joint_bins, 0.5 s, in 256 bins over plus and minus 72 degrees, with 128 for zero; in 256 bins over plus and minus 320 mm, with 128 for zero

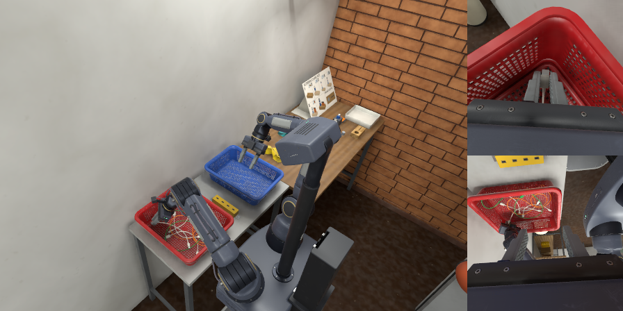R joints 13 4 0 102 14 78 -107, 377 -234 1152, 0 56 -83, -100 0 0, 56. L joints -17 68 -6 78 -73 49 -60, 622 151 857, 38 46 -81, 77 -64 0, 14. Torso joints 574. Base. Camera -246 674 2157, 46 -60 -66, -76 -65 6

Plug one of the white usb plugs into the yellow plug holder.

128 128 128 128 128 128 128 130 92 144 96 136 99 169 176 0 128 128 128 128
